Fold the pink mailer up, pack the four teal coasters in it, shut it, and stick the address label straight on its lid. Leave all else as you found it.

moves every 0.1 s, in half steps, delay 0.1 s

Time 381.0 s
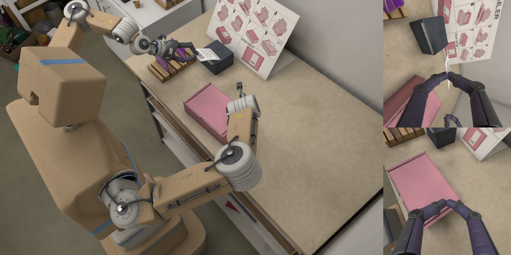C558 R518745421494582557600500510000t500492645i500505646e510672328 L478732479580554527550416520000t500507645i500496646e374683491

L522478388494504495500e577474462
L521484390494504497500e580472453
L524488390494504497500
L522496388493502496500
L521514395
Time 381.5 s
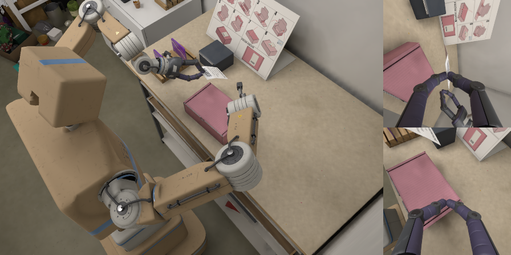C558 R518745421494582557600500510000t500491645i500505646e510672328 L485728450583552521548415523000t500507645i500496646e395675480

L519528404499500499500
L511524437
L500510476
hold
hold
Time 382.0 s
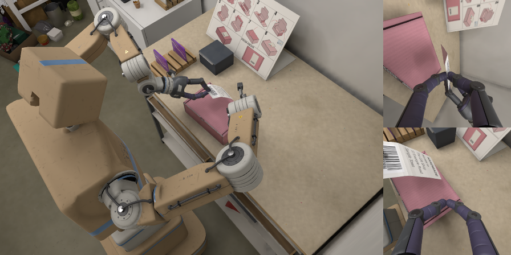C558 R518745421494582557600500510000t500491645i500505646e510672328 L489732434583551520547415524000t500507645i500496646e410675465

hold
hold
hold
hold
hold
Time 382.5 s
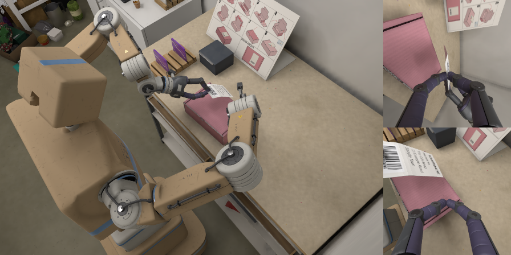C558 R518745421494582557600500510000t500491645i500505646e510672328 L489732434583552520547415524000t500507645i500496646e410676466

hold
B500498502
R494496500 B500496503
R494496500500502500500 B500494505
R494498500500504500500 B499492506
R493498502 B499489508
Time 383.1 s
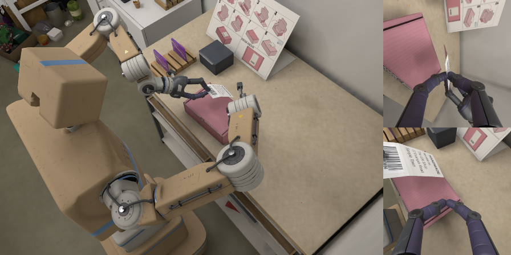C558 R518745421494582557600500510000t500491645i500505646e511672327 L489732434583551521547415525000t500507645i500496646e410676465

R490498502500504500500 B499488509
R490496502501504499500 B499487511
R490498502501504499500 B499486512
R490496502500506500500 B499485512
R492498503500506500500 B499484512
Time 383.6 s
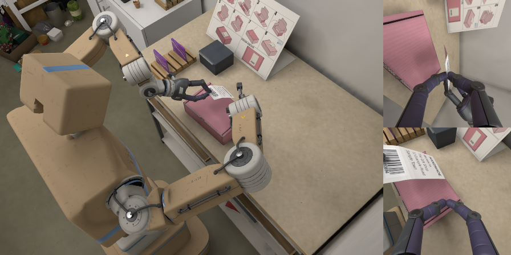C558 R518745421494582557600500510000t500491645i500505646e515672327 L490732432582551524546415526000t500507645i500496646e410676460

R490496505500504500500 B499484513
R489498503500504500500 B499484513
R489496503500506500500 B499484513
R489496503500506500500 B499484512
R492496503500504500500 B500484512
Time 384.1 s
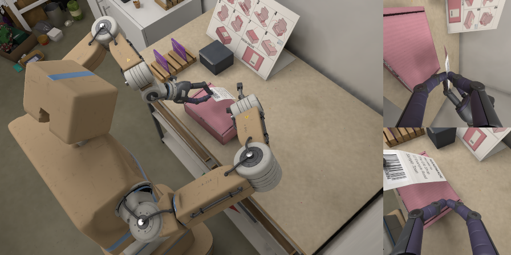C558 R518745421494582557600500510000t500491645i500505646e521672327 L491732430581552527544415528000t500507645i500496646e410676454

R492498503500504500500 B500486511
R492498503500504500500 B499488510
R490498502500504500500i500497498 B499490508
L493496499 B499491507
R494496500 B500493505
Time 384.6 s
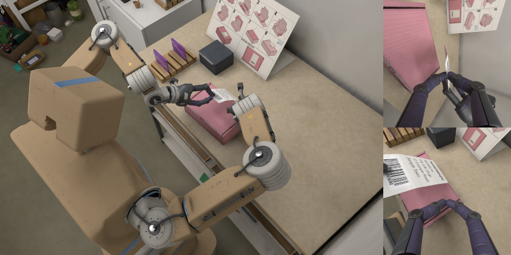C558 R519745421494582557600500510000t500491645i500505646e526671327 L493732428580552530543415530000t500507645i500496646e411676449

R496498502500502500500i500497499 B500495504
hold
hold
R496496499
hold
